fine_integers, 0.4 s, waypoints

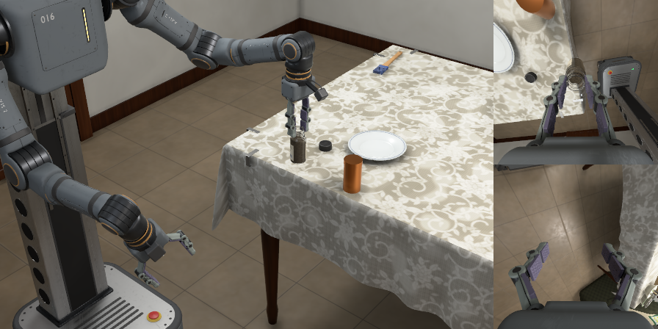R 544 -98 64, 5 47 -88, 27 84 47, 93. L 487 423 166, 0 0 -100, -15 -99 0, 33. Camera 1485 -843 1088, -58 61 -54, 74 67 -4
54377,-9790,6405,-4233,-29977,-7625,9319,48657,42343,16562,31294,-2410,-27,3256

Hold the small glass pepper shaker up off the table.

54801,-4391,6828,-7130,-27360,-11294,9159,56285,36790,16040,31146,-4104,52,2308
